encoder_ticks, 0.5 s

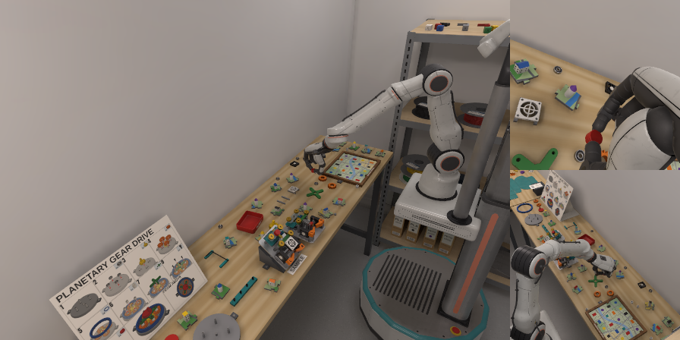R joints -30 12 117 -64 46 79, 588 188 95, 1 -2 -100, 92 -40 1, 6, tips 24 47 154, 25 84 157, 9 64 89, -15 61 79, -31 59 72. Torso joints 504. Base. Camera -60 1421 1004, 54 -65 -54, -80 -60 -8
1710,2183,3380,1322,2566,2947,6,24,47,154,25,84,157,9,64,89,-15,61,79,-31,59,72,504,0,0,2048

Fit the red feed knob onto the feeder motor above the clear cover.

1573,2222,3303,1379,2548,2850,0,25,52,152,26,79,154,9,63,89,-15,62,79,-30,59,72,504,0,0,2048
